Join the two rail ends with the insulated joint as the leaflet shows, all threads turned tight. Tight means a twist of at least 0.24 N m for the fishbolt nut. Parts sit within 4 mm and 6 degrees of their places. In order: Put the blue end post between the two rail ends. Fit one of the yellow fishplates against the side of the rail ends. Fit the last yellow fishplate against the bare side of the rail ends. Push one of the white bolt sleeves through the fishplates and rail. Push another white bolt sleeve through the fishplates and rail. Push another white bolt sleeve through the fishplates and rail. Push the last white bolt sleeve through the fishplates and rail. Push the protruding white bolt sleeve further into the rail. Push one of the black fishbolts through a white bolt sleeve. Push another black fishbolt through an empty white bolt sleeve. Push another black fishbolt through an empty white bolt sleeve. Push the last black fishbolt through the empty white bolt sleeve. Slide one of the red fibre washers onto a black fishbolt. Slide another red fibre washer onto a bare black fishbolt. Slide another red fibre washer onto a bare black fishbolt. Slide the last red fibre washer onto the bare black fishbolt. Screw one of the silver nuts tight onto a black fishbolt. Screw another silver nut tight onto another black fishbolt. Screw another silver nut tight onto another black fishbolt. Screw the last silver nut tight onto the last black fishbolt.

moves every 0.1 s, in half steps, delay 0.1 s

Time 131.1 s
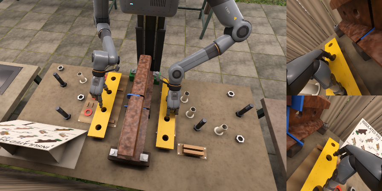C558 R442678356499600497474497404066t517490623i529601625m506544575r487541567e434634469 L535689343501600497503503600056t516504624i528407625m506456567r487452589e611609407

Lr500499504
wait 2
Lr500505501
Lr500499504
hold
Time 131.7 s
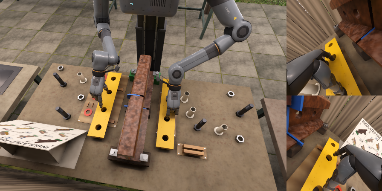C558 R442678356499600497474497404066t517490623i529601625m506544575r487541567e434634469 L535689343501600497503503600056t516504624i528407625m506456567r487452595e611609407

Lr500496505
Lr500498504
Lr500499504
Lr500499504
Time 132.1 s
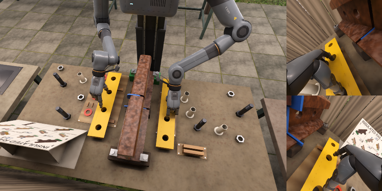C558 R442678356499600497474497404066t517490623i529601625m506544575r487541567e434634469 L535689343501600497503503600056t516504624i528407625m506456567r487448604e611609407

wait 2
L500488498
L500476498502500500500
L497462495502500507500e515478491
L493450496503500513500
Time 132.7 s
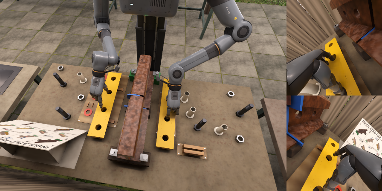C558 R442678355499600497474497404066t517490623i529601625m506544575r487541567e434635469 L535688343501600497503503600056t515504624i528407625m506456567r487448605e611609407

L489452495504498524500
L488452497506496534500
L489458493508496543500
L488464491507496547500
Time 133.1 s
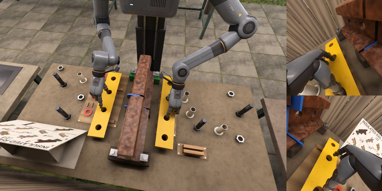C558 R442678355499600497474497404066t517490623i529601625m506544575r487541567e434635469 L533681342485599501501499600056t514504624i528407625m506456567r487448605e616604408

L489474493509496548500
L487474495509498546500e512490518
L487472495507498545500e506496516
L485472494507496547500e504502517
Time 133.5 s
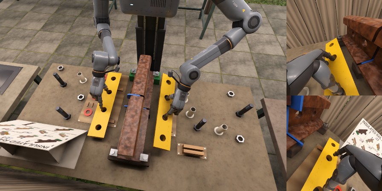C558 R442678355499600497474497404066t517490623i529601625m506544575r487541567e434635469 L529677340453588506500493600055t512503624i528407625m506456567r487448605e619602413

L486474497507496547500e501508519
L486474497507498547500r500498504e498512516
L486476497507498547500e493516513
L484478496507498547500r500497504
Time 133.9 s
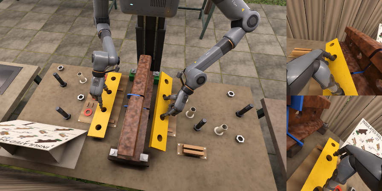C558 R442678355499600497474497404066t517490623i529601625m506544575r487541567e434635469 L525672338426567509500487599055t510503624i528407625m506456567r487448605e620604417

L482480497509498548500r500496504
L484482500509498546500t511468502r500494504
L487484501505500538500r500494505
L491486502503500528500r499493505e485518500
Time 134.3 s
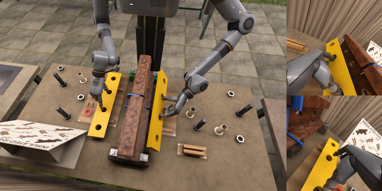C558 R442678355499600497474497404066t517490623i529601625m506544575r487541567e434634469 L521669337408538511504481598054t509502624i528407625m506456567r487446608e617607417

L493488502502500515500e491514504
L497490503e498504501
Le500498498
hold
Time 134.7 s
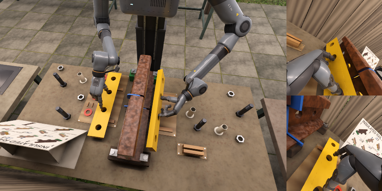C558 R442678355499600497474497404066t517490623i529601625m506544575r487541567e434635469 L519668337404527511506480598054t509502624i528406625m506456567r486445610e615610417

L499494504
L490496506499498506500
L482500508499498510500
L472502512501498513500r500498503
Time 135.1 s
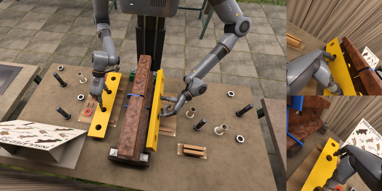C558 R442678355499600497474497404066t517490623i529601625m506544575r487541567e434634469 L518668337404524511506481598054t509502624i528406625m506456567r486444610e613612419

L466504512501498511500r500499503
L464500511500500508500
L467496508r500498503
L471494507500500502500r500496504
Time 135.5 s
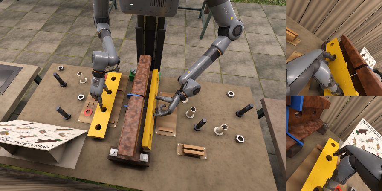C558 R442678355499600497474497404066t517490623i529601625m506544575r487541567e434634469 L512670339402519510506480598054t509502624i528406625m506456567r487445610e609617420

L476492506r500495504
L478490507
L478490507
L480492507
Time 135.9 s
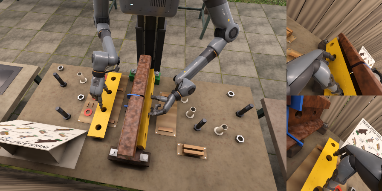C558 R442678355499600497474497404066t517490623i529601625m506544575r487541567e434634469 L506670339402518510506480598054t510502624i528406625m506456567r487445611e606620420

L480492505
L482492506
L482492506
L482492508
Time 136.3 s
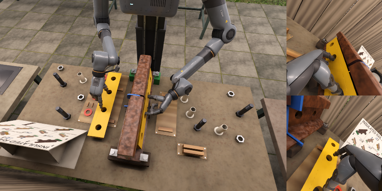C558 R442678355499600497474497404066t517490623i529601625m506544575r487541567e434634469 L502670340402518510506481598054t510502624i528406625m506456567r487445611e604622421

L482492508
L482492508
R497498503 L480492507
L486494505r500496503
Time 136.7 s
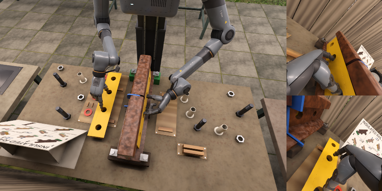C558 R443678355499600497474497404066t517490623i529601625m506544575r487541567e434634469 L500669340402518510506480598054t509502624i528406625m506456567r486444612e603622421

R495500505 L495494505r500497503
L497494503r500497503
hold
R500498502 Lr500496503
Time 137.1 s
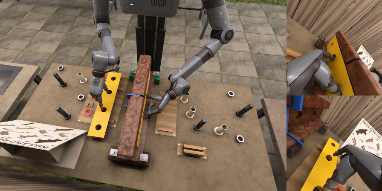C558 R442678355499600497474497404066t517490623i529601625m506544575r487541567e433634469 L500670340402518510506480598054t509502624i528406625m506456567r486442614e603623421

R502498500 L497494503r500495503
L495500505t508476502i497527499r500497502
L497498503t503492502i499509501r500499501
Lt500501500i500499500r500500501
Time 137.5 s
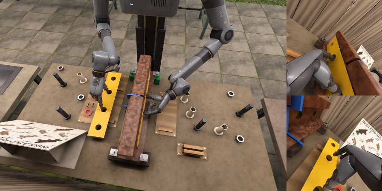C558 R443678355499600497474497404066t517490623i529601625m506544575r487541567e434634469 L500670340402518510506481598055t509502624i528406625m506456567r486442614e603623420

Lt500501500i500499500r500501500
L499500504500500500500t501501500i500498500r500499500
L506502501t501501500i500498500r500499500
L514508502t504504500i501494500m500500502r501511487
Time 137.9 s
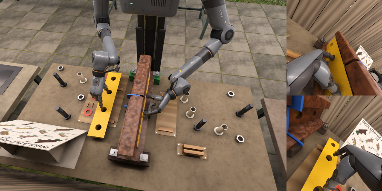C558 R442678355499600497474497404066t517490623i529601625m506544575r487541567e434634469 L500668340402517510507481598060t508506623i528403625m506456567r486442614e603622420

L527510499t507506499m500500505r501517472
R500500500 L536508497t507505500m500500506r501517463
L534504496t505502500m500500506
L528502497r500502482
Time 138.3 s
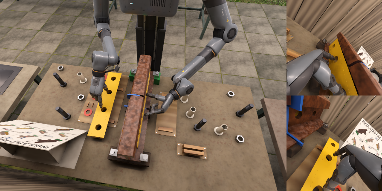C558 R442678355499600497474497404066t517490623i529601625m506544575r487541567e434634469 L505669340402518510507481598068t515511622i529397625m506456572r487460582e605620420

Lr500501492
L504500499r500500494
Lr500499496
hold
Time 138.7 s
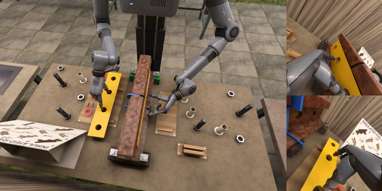C558 R442678356499600497474497404066t517490623i529601625m506544575r487541567e434634469 L508669339402518510507481598067t516511623i529397625m506456574r487461570e607619420

Lr500499498
Li500499500m500500505
Lt500501500i500498500m500498521
Lt500502499i500497499m500477541
Li500497499m500445544
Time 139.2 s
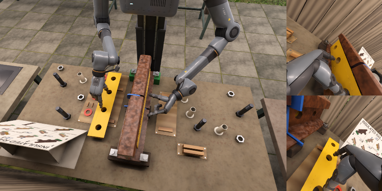C558 R442678355499600497474497404066t517490623i529601625m506544575r487541567e434634469 L508669339402518510506481598067t516511623i529397625m506457581r487460567e607619420

Lm500445529
Lm500457510
Lm500480500
hold
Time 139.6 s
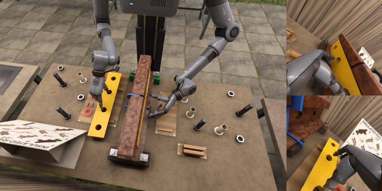C558 R442678355499600497474497404066t517490623i529601625m506544575r487541567e434634469 L508669339402518510506481598096t516513622i529394623m506402625r487460567e607619420

R500502500 L502500500498500500500t500494502i500502501m500503499
R503512503502500500500 L509500504495500497500t500488502i499508501m500511500
R509524506 L520498509489500493500t500486502i499511501m500512500
R509534506 L539496518483500487500i499511500m500512500
